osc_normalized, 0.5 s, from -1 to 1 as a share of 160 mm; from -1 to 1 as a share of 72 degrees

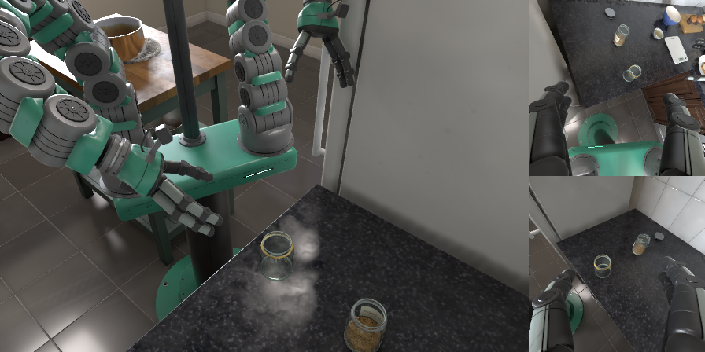R 545 -129 1176, 30 75 -59, 95 -27 15, 120, tips 0 -68 147, 12 69 148, -12 69 148. L 376 184 1246, 59 -24 -77, 1 -95 30, 126, tips 0 75 145, 12 -74 147, -12 -74 147. Camera 1040 -253 1663, -68 32 -66, 43 91 0

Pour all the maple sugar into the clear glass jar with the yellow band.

[0.526, 0.308, -0.346, 0.072, 0.016, -0.025, -0.67, 0.000, 0.073, 0.002, 0.000, -0.052, 0.003, 0.000, -0.052, 0.003, 0.000, 0.000, 0.000, 0.000, 0.000, 0.000, -1.00, 0.000, 0.000, 0.000, 0.000, 0.000, 0.000, 0.000, 0.000, 0.000]
